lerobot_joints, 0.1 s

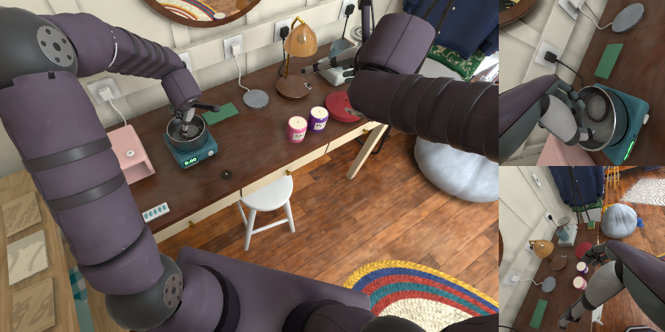R joints -39 4 -10 126 -70 31 148, 589 -33 395, 41 63 -66, 63 -72 -29, 114, tips 15 -24 137, 21 109 141, 4 109 141, -13 110 136, -28 111 118. L joints 8 23 -7 106 107 -30 -125, 556 368 126, -16 22 -96, -94 -32 8, 24, tips 15 -14 140, 15 -70 141, 7 -35 79, -9 -32 70, -22 -32 62. Torso joints 528. Camera 41 18 779, 53 13 -84, 24 -97 0
{"right_j1.pos": -39.2, "right_j2.pos": 4.1, "right_j3.pos": -10.5, "right_j4.pos": 126.2, "right_j5.pos": -69.9, "right_j6.pos": 31.3, "right_j7.pos": 148.5, "right_grip.pos": 100, "right_thumb_x.pos": 15.1, "right_thumb_y.pos": -24.4, "right_thumb_z.pos": 137.4, "right_index_x.pos": 21.1, "right_index_y.pos": 109.2, "right_index_z.pos": 140.6, "right_middle_x.pos": 3.9, "right_middle_y.pos": 109.5, "right_middle_z.pos": 140.5, "right_ring_x.pos": -12.6, "right_ring_y.pos": 110.0, "right_ring_z.pos": 135.9, "right_little_x.pos": -28.1, "right_little_y.pos": 111.1, "right_little_z.pos": 118.2, "left_j1.pos": 7.7, "left_j2.pos": 23.2, "left_j3.pos": -7.0, "left_j4.pos": 106.2, "left_j5.pos": 107.1, "left_j6.pos": -29.6, "left_j7.pos": -125.2, "left_grip.pos": 21, "left_thumb_x.pos": 14.6, "left_thumb_y.pos": -13.8, "left_thumb_z.pos": 139.5, "left_index_x.pos": 14.8, "left_index_y.pos": -69.5, "left_index_z.pos": 140.7, "left_middle_x.pos": 6.6, "left_middle_y.pos": -35.1, "left_middle_z.pos": 79.5, "left_ring_x.pos": -9.0, "left_ring_y.pos": -32.3, "left_ring_z.pos": 70.2, "left_little_x.pos": -22.1, "left_little_y.pos": -31.5, "left_little_z.pos": 62.2, "t1.pos": 527.9}

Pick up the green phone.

{"right_j1.pos": -39.2, "right_j2.pos": 4.2, "right_j3.pos": -10.5, "right_j4.pos": 126.2, "right_j5.pos": -69.9, "right_j6.pos": 31.3, "right_j7.pos": 148.5, "right_grip.pos": 100, "right_thumb_x.pos": 15.1, "right_thumb_y.pos": -24.4, "right_thumb_z.pos": 137.4, "right_index_x.pos": 21.1, "right_index_y.pos": 109.2, "right_index_z.pos": 140.6, "right_middle_x.pos": 3.9, "right_middle_y.pos": 109.5, "right_middle_z.pos": 140.5, "right_ring_x.pos": -12.6, "right_ring_y.pos": 110.0, "right_ring_z.pos": 135.9, "right_little_x.pos": -28.1, "right_little_y.pos": 111.1, "right_little_z.pos": 118.2, "left_j1.pos": 9.4, "left_j2.pos": 18.4, "left_j3.pos": -4.0, "left_j4.pos": 104.8, "left_j5.pos": 115.1, "left_j6.pos": -33.4, "left_j7.pos": -135.3, "left_grip.pos": 21, "left_thumb_x.pos": 14.5, "left_thumb_y.pos": -13.5, "left_thumb_z.pos": 139.3, "left_index_x.pos": 15.0, "left_index_y.pos": -69.7, "left_index_z.pos": 141.0, "left_middle_x.pos": 6.9, "left_middle_y.pos": -35.1, "left_middle_z.pos": 79.8, "left_ring_x.pos": -9.0, "left_ring_y.pos": -32.3, "left_ring_z.pos": 70.4, "left_little_x.pos": -22.2, "left_little_y.pos": -31.5, "left_little_z.pos": 62.4, "t1.pos": 527.9}
